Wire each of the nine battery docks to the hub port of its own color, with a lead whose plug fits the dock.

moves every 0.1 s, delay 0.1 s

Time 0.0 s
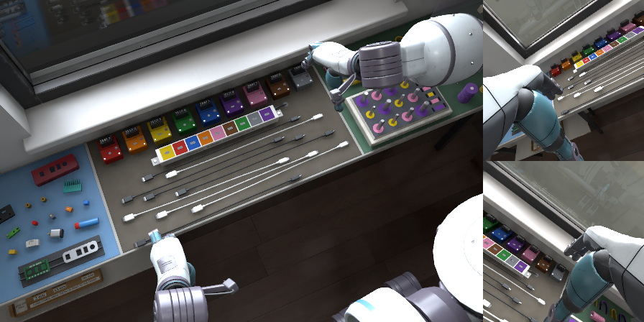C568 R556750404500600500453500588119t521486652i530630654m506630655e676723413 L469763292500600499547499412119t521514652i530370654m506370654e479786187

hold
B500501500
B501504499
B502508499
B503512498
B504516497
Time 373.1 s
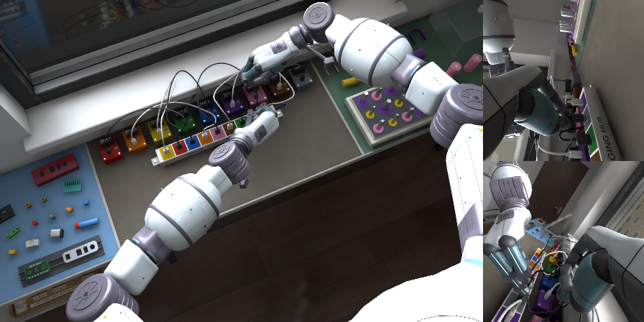C568 R511783423457588481419453466000t524550634i528565636m509556579e624722364 L515801408481561577411523460000t520451654i525431656m509445580e431755269

R500501501 L498513499
L497514499m500499499
L496515499
L497512500
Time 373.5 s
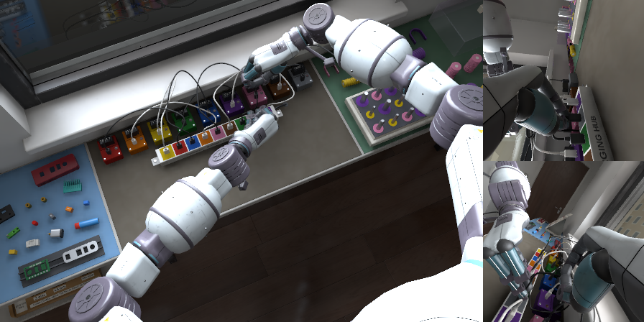C568 R511784423457588481419453466000t524550634i528565636m509556579e624722364 L514804407481560578411523460000t517448653i524429657m509444579e432757268

L496511500499500500500
hold
hold
hold
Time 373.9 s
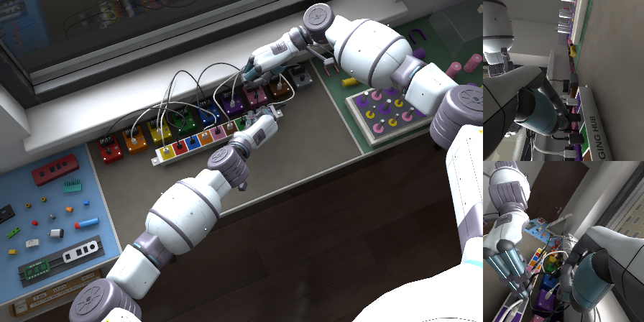C568 R511784423457588481419453466000t524550634i528565636m509556579e624722364 L514804407482560578411524461000t517448653i524428657m509444579e432758267

hold
R499499503
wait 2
L497511501
hold
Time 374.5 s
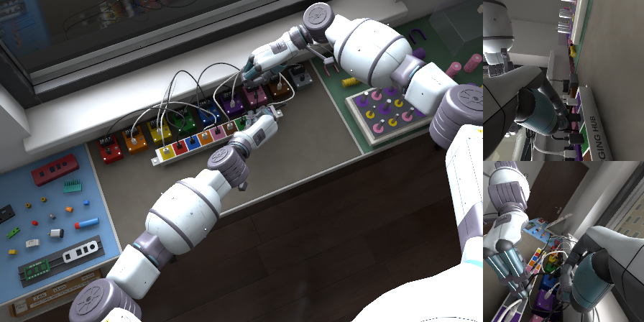C568 R511784423457588481419453466000t524550634i528565636m509556579e624722365 L514804407482560578411524461000t517448653i524428657m509444579e432758267

hold
Rt501508497i501492497m500500501 L499505500t505495498i502512496m500501501
Rt500493509i498509510m500499506 L501501500t505503500i501505498m500502506
Rt501470517i495532517m500498510 L501500500t504511500i499497498m499499509
Rt493466516i494540516m500500508 L501499500t504513501i499493499m499501511
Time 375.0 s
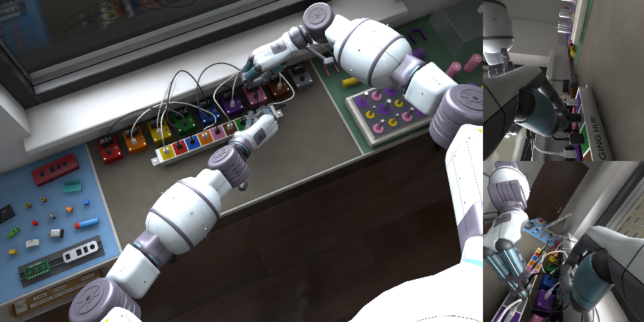C568 R511784424457588481419453466000t524549636i527565639m509555580e624722365 L515804407481560578411524460000t518449653i524429656m509445581e432757268

Rt499469510m499501508 L500499499t503512501i499492499m500500509
R500499499500500499500t500484503i499513502m499500505 L501497498t502509501i500495500m500501505
R500499500501500497500t501492501 L502493490t501506500i500499500
R500498500503500494500i500501500 L504487482e490496492
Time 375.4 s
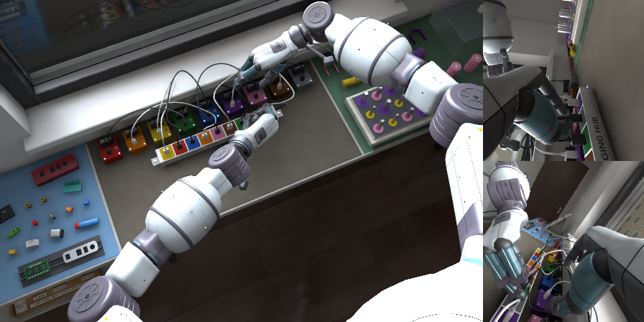C568 R511783424457588482418453466047t522513653i521605655m508555591e624722365 L515803407481561577411523460007t522462653i523422655m509445593e431757268

R500497499504500491500 L506481472499500501500
R499495499504500490500 L508476465498500501500t499501500
R500495499504500490500e499481506 L510474459497500502500t499498500
R500496500504500491500e499481506 L509473456496500502500t499497500
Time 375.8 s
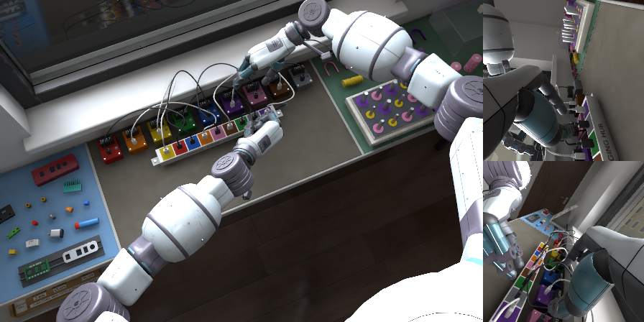C568 R511781424467594486414465464050t521510653i521606655m508554592e625716367 L517795396480561577411522460011t522465653i524422655m508446593e426755263

R500496500504500491500 L504473454496500502500
R500497499504500490500 L496476453496499502500t500498500
R499496499504500490500 L483480456497497502500
R499494500504500490500 L471484460498496501500
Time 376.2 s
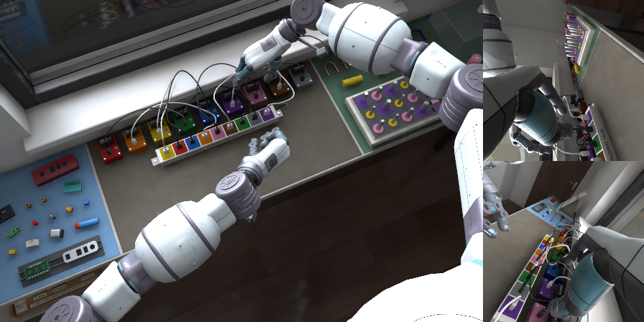C568 R512780424481598492410479462050t521510653i521606655m508554592e624709369 L519783377478564573411517458008t521462653i524422655m508446593e418750256

R500492499503500491500 L462490464498494500500
R500488500503500493500 L456493468499494500500e474482458
R502482501502500496500 L454494470500494500500e475479456
R503476501 L454495471500493500500e477478454
